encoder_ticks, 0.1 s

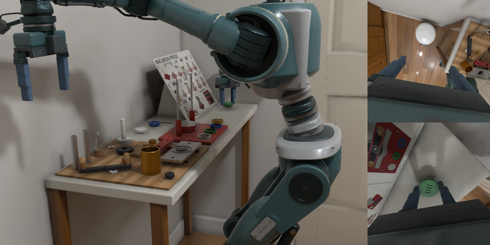R joints 0 83 -15 71 -92 73 -157, 336 -645 30, 0 0 -100, -66 -75 0, 46. L joints 114 -5 94 82 66 92 103, 421 509 301, 0 0 -100, 0 -100 0, 110. Torso joints 353. Base. Camera -170 1225 455, 35 -90 -26, -93 -36 -3
2050,2991,1872,2851,1001,2881,267,46,3342,1990,3114,2985,2804,3091,3221,110,353,0,0,2048

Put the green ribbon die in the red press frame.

1949,3106,1854,2957,1115,2791,326,36,3341,1991,3114,2984,2804,3091,3221,110,353,0,0,2048
